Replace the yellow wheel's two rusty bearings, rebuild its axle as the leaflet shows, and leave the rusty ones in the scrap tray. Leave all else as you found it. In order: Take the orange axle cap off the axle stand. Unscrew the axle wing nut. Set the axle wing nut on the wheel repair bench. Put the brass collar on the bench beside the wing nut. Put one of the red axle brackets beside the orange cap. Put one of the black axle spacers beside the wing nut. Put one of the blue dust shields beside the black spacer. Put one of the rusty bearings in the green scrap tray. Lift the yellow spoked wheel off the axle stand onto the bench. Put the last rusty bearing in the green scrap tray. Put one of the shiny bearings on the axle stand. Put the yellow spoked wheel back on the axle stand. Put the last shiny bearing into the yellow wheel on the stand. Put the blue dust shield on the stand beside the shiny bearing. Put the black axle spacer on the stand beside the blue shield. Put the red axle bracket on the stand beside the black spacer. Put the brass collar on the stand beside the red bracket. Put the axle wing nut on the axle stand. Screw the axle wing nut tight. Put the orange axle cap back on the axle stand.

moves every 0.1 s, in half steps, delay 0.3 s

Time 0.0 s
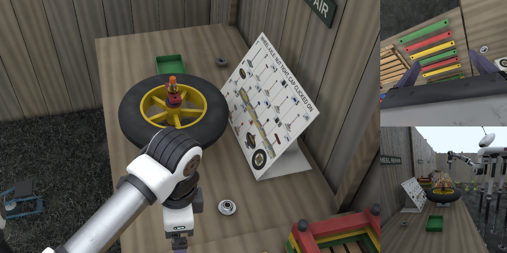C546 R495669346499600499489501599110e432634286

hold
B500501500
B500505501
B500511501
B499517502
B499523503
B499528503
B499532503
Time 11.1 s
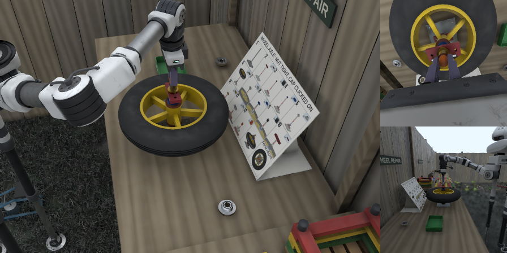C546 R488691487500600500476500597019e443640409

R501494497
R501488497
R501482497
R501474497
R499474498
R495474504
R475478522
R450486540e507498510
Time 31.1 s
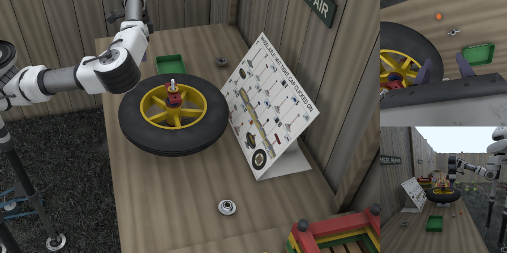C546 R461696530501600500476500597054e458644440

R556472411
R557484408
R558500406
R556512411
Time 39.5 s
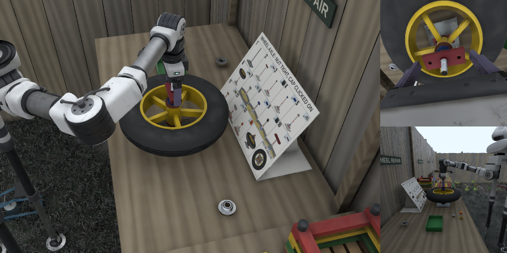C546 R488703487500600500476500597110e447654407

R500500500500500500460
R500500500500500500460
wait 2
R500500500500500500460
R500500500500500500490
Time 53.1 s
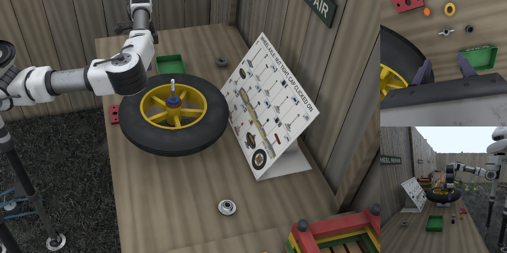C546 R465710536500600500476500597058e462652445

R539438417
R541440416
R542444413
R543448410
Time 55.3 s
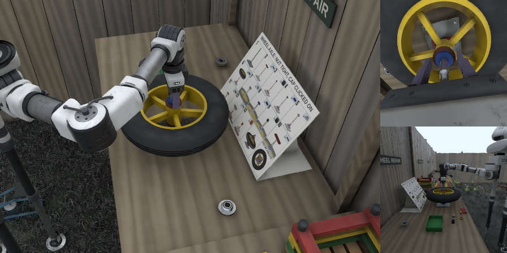C546 R488710487500600500476500597058e447658407

R500500500500500500490
R500500500500500500490
R500500500500500500490
hold
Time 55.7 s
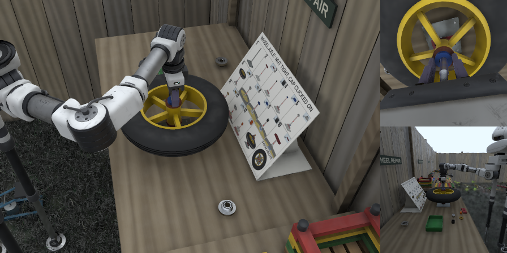C546 R488710487500600500476500597037e447658407

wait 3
R500484500
R500464500
R500436500
R500412500
R499398498
R496402502
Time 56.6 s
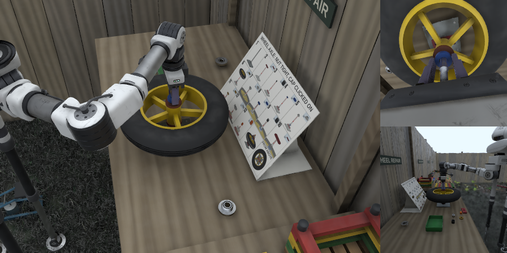C546 R488705487500600500476500597037e447655407

R487430519
R474464540
R460502562
R450530575
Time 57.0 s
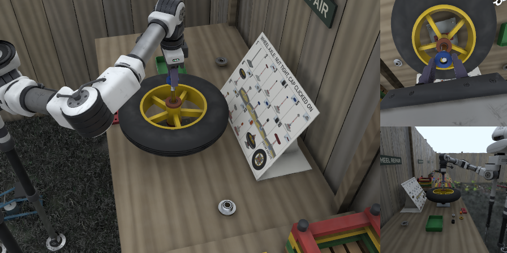C546 R488685487500600500476500597037e446645410

R447548581
R447554581
R448556578
R449558576e526510552
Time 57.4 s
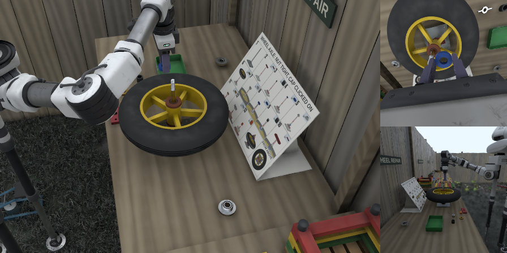C546 R479687501500600499476501597037e451645418

R449560576e525510557
R450560575
R450562575
R450564575
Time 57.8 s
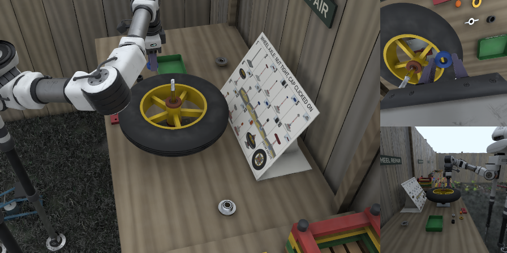C546 R468699517500600499476501597037e457647430

R451564572
R451564572
R451566572
R453568572
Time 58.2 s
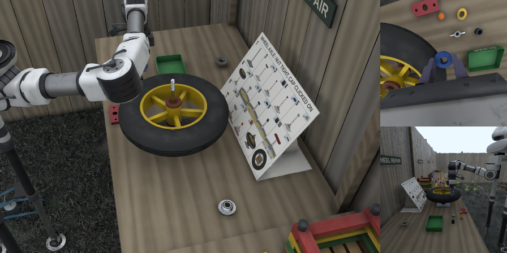C546 R459711531500600499476501597037e461650441

R453568572
R452568570
R453570567
R455572566
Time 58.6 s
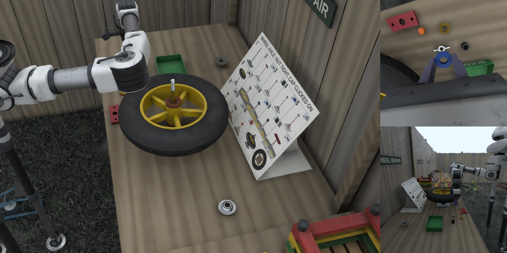C546 R448727547500600499476501597037e464658462

R463570554
R472566541
R486552522
R494538507502500499521
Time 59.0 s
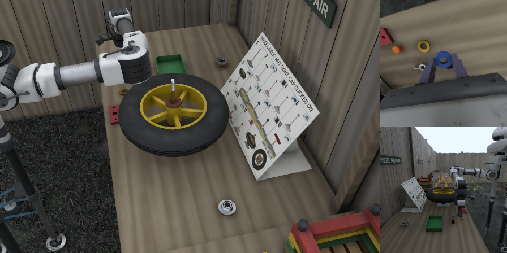C546 R438741562500600499476501597037e463667478

R502518499
hold
hold
hold
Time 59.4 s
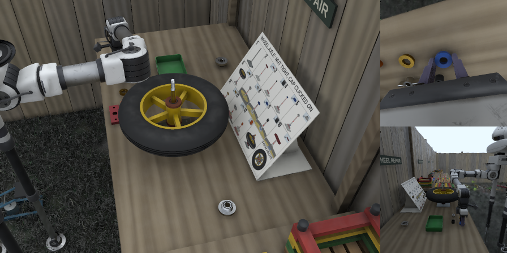C546 R436751566500600500476500597037e462671482

hold
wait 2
R500486500
R500466500500502500500
R503438492500506496500
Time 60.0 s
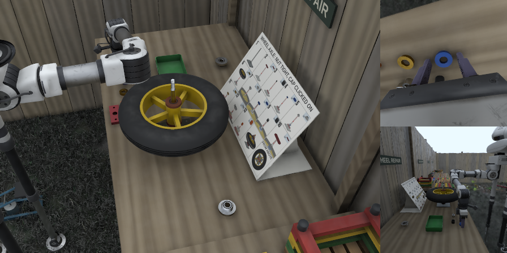C546 R436752565500600500476500597058e462671482

R511418480502510490500
R519412459503516483500
R527418438503520481514
R534426425502522479500
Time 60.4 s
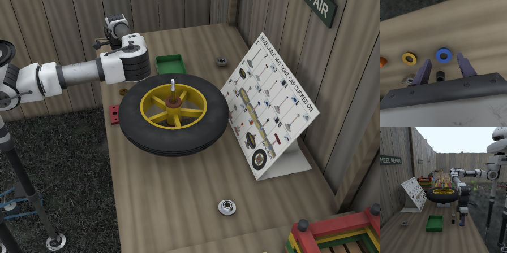C546 R436742564503600501479500598058e462664479

R538432419501522478500
R538438415501522478500
R539444412499522478500e488454420
R543448410497522479500e492486420
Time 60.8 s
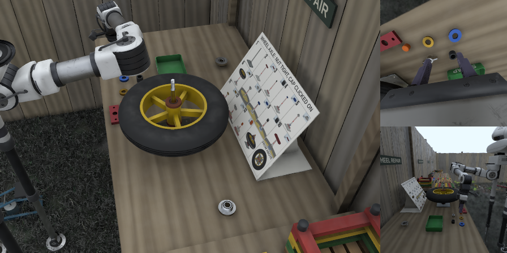C546 R441727553515599501491500600058e462653469

R547452409497524479500e489490422
R548456408496524477500e481474423
R550458407495522478500e473464425
R554464406495522478500e471472425
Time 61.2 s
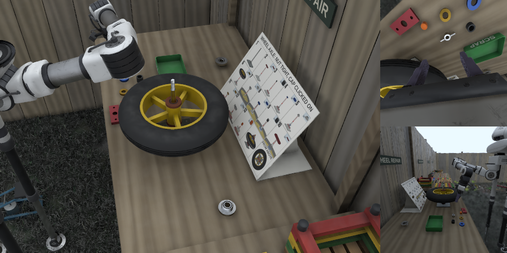C546 R451714533532595497509500600072e460643447

R558470406495522478500e479502424
R563478406493522479500e481512428
R569488410491522480500e477502438
R574504416490522478500
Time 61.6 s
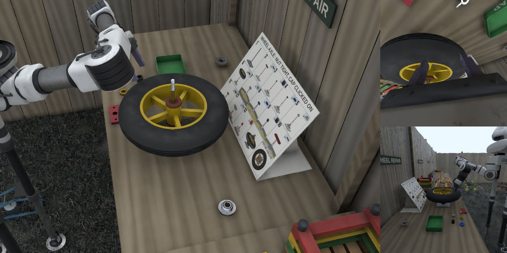C546 R462706513546588488525500597072e454639431

R579518427491522480500
R576532444494514487500
R568538461498506495500
R549532473
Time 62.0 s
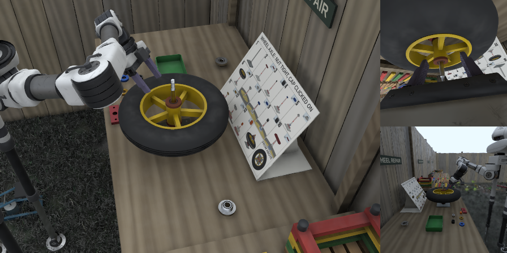C546 R476705495556579475540500592072e450639420

R531520486
R515510493
hold
hold
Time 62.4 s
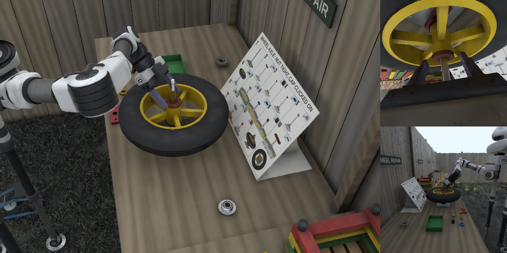C546 R488711487557577471545500589072e449642417

R498500501500500500460
R498500501500500500460
R500500500500500500460
R500500500
hold
R500500500500500500460
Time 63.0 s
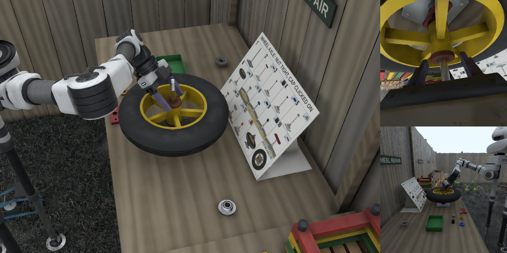C546 R490712486557577471545500590072e449643416

R500500500500500500490
R500500500500500500490
R500500500500500500490
hold
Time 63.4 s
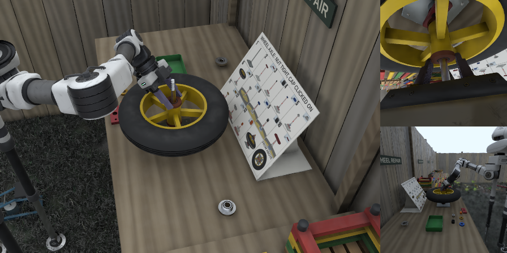C546 R490712486557577471545500590051e449643416

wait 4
R500488500
R500474500
R500448500
R498426501e481470493
R498410501e479464492
R500406500e485482491
R500406500e494498492
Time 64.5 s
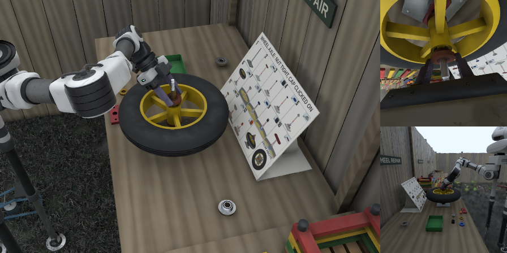C546 R490707486557577471545500590051e447640416

R499416503e495494498
R499438522
R498468549
R497504576
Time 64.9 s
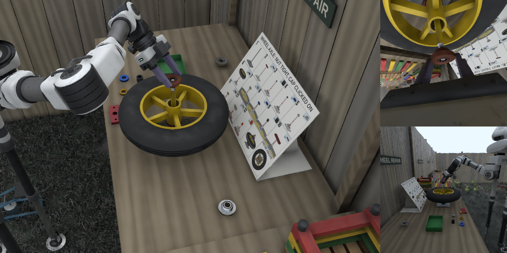C546 R490688487557577472544500590051e444636414

R495530592
R494544599
R492550600
R493556595e538532595
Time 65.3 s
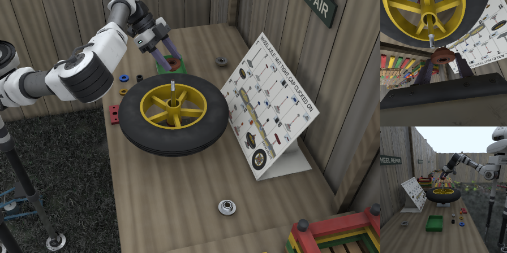C546 R489681498557577471545500589051e450633427

R494558593e527524595
R495558592e520522594
R494558593
R493562591
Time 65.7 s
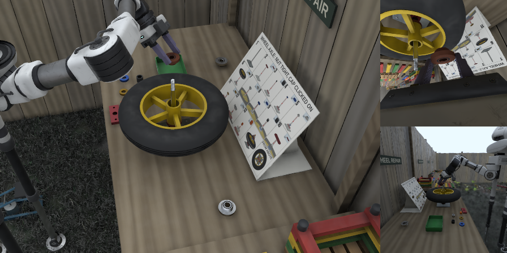C546 R488692518557576471545500589051e458638448

R495562590
R494562588
R494564588
R495566586
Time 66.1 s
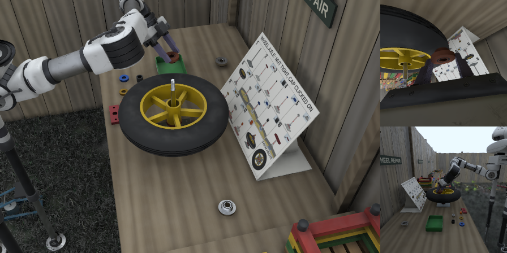C546 R487703535558576471545500589051e460643463

R495566586
R495566581
R496564574
R498552554
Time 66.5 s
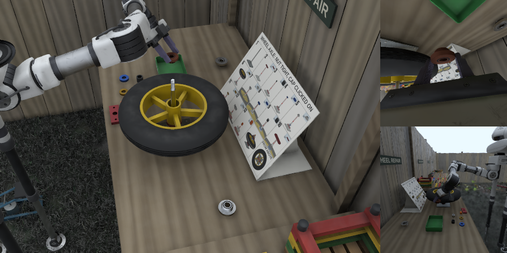C546 R486717554558576471545500589051e459652483

R499536531
R499516513
hold
hold
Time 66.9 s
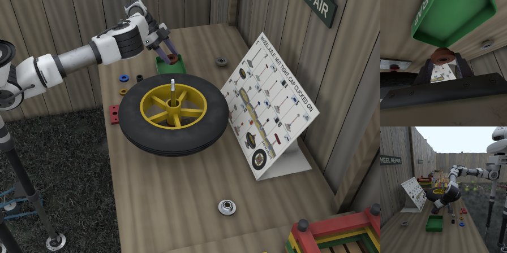C546 R485731570558576471545500589051e455663500

hold
R506512499
R513530501
R513552501
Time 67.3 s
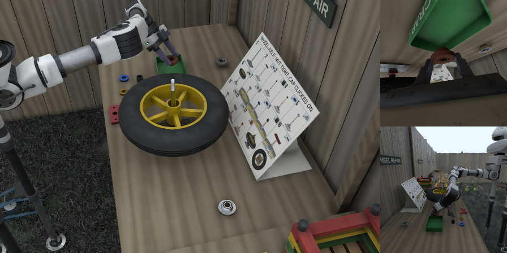C546 R485732571558577472544500590051e454664500

R507562501
R502554499
R500538500500500500510
R500518500500500500508
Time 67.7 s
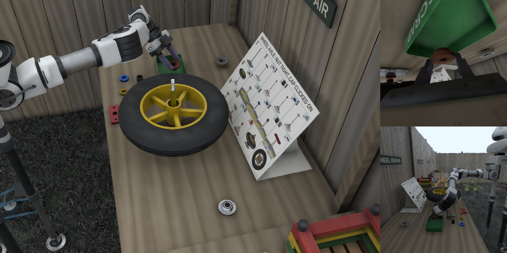C546 R488742571558577471545500589051e454669502

hold
R500502500
hold
hold
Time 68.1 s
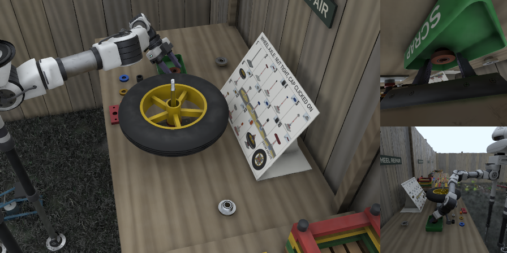C546 R488747571558577471545500590061e454672502

hold
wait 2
R500484500e504500494
R500462500e504486494
R499432498
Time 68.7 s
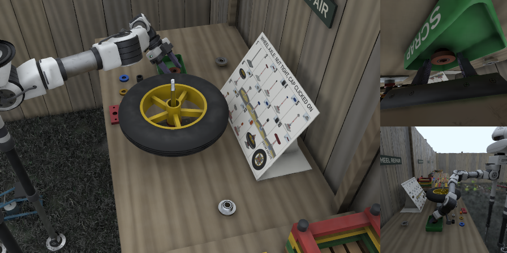C546 R488747571558577471545500590059e454672502

R497410493
R491400475
R484404455500500500514
R478416436
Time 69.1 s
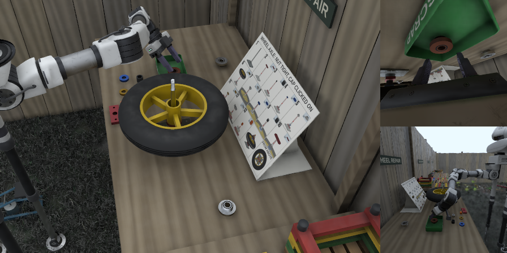C546 R487734570558576472544500590059e455665500

R474428422
R471442412
R471452406
R472460399e510468406
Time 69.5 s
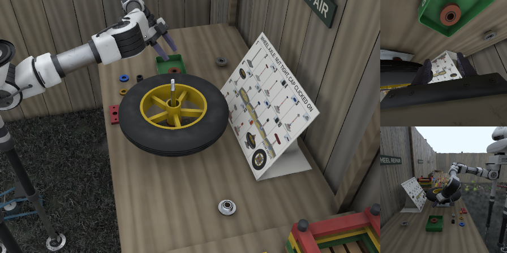C546 R483716558558576472544499590068e458652487

R473468396
R478476392
R479482391
R483488389
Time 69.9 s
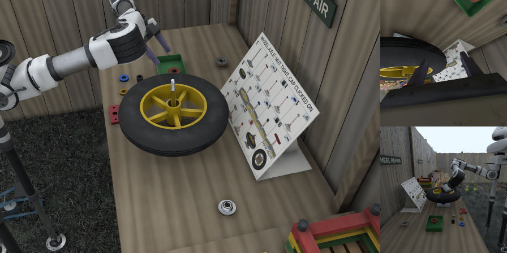C546 R477707537558576472544499590073e460644467

R489496389
R500504388e478494387
R510514390e473504387
R529526399
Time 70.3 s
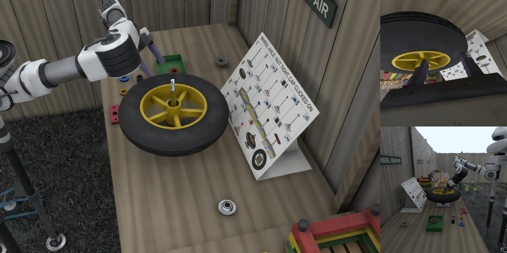C546 R473705514558576472544500590073e458639445

R548538412
R561544435
R565544455
R551534473
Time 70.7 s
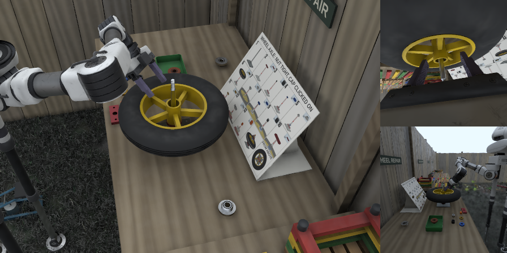C546 R477708495558577472544500590073e453640427

R534522483
R515510493
hold
hold
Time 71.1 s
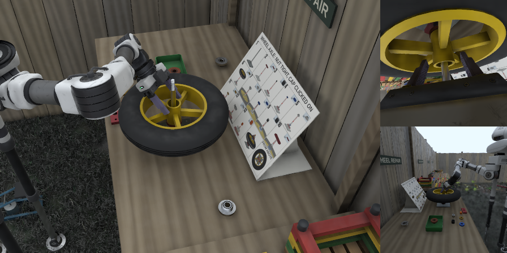C546 R489717486557577471545500590073e450644417

R500500500500500500460
R500500500500500500460
R500500500500500500460
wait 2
R500498500500500500460
